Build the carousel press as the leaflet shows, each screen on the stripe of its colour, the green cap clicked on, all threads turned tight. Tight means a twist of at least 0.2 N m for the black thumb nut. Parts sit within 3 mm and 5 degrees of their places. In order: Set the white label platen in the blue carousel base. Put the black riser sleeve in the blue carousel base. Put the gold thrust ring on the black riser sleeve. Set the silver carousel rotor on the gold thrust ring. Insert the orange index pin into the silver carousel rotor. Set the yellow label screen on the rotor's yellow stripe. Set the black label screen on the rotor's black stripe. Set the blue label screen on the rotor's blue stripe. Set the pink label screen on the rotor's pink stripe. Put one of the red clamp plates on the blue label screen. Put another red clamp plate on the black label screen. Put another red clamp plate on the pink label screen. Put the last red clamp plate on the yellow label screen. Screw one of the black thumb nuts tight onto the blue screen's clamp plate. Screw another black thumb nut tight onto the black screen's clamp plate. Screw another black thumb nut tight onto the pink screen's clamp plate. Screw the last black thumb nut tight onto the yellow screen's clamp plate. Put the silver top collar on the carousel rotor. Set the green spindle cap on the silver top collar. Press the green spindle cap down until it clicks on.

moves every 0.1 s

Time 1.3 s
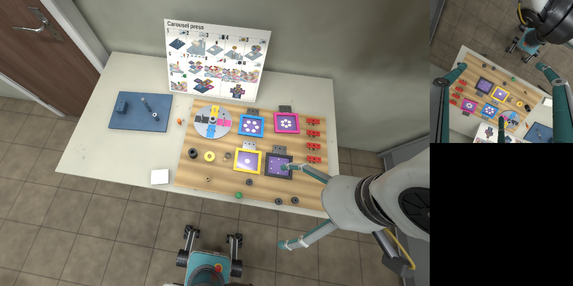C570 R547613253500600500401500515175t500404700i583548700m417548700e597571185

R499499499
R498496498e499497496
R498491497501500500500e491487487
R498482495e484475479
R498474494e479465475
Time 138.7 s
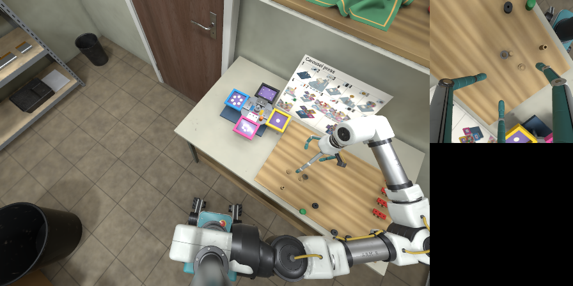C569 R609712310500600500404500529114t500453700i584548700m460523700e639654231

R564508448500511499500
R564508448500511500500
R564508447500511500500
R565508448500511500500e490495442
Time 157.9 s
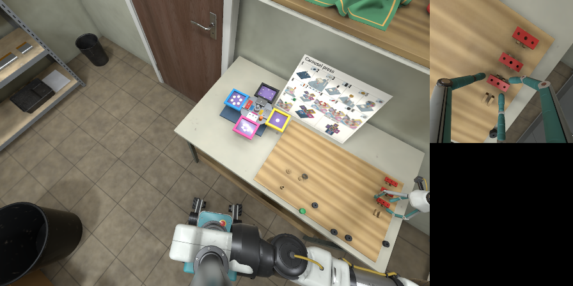C569 R696733263500600500582500442056t500451700i523513699m477514700e636651196

hold
hold
R498499499
hold
hold
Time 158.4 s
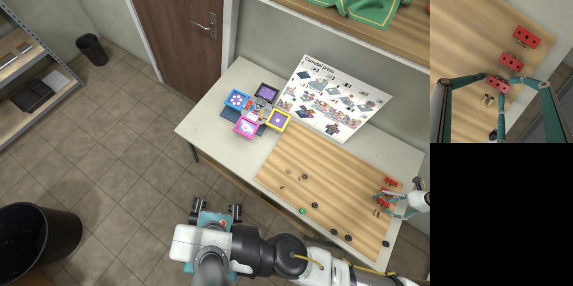C569 R696734263500600500582500442056t500451700i523513699m477514700e636651196

Rt500509500i490494500m510494500
hold
hold
Rt500503500i496498500m504498499
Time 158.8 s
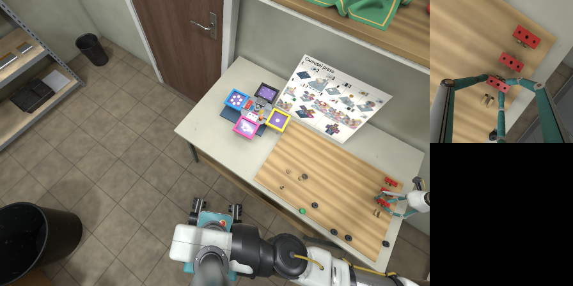C569 R696734263500600500582500442040t500458700i516509700m484509701e636651196

Rt500504500i493497499m507496498
Rt500505499i491496498m509495496
Rt500506499i489495497m511494496
Rt500506499i488494496m513493495
Ri486493495m515492495
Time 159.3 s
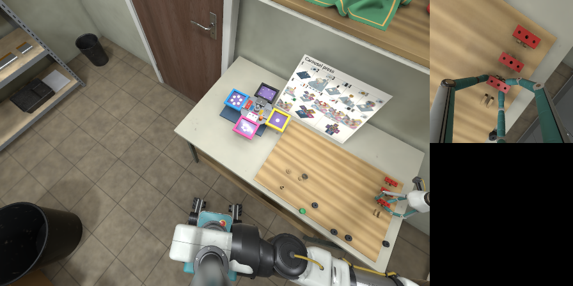C569 R696734263500600500582500442038t500460699i515509700m485509700e636651196

Ri485492494m516492494
hold
hold
R498494500
R497490501e501506503
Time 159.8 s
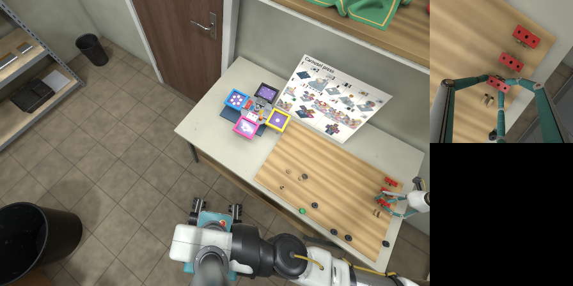C569 R696734263500600500582500442037t500460699i515508700m485508699e636651196

R493481505e501503504
R486474511e501501504
R472471524e502499507
R458472538e503501511
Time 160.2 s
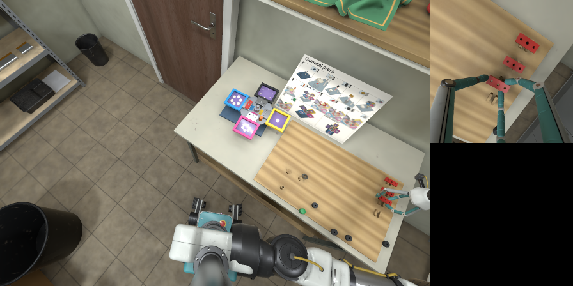C569 R692727266500600500582500442036t500459699i515507700m485507699e635651195

R446477550500499500500
R439483556
R436488558
R435490559500499501500
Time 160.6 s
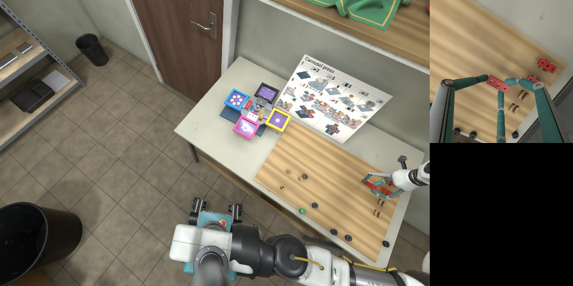C569 R677722281501600500582499443036t500459699i515507700m485507699e637652201

R435491560
R435491559500498501500
R435491559
R435490559
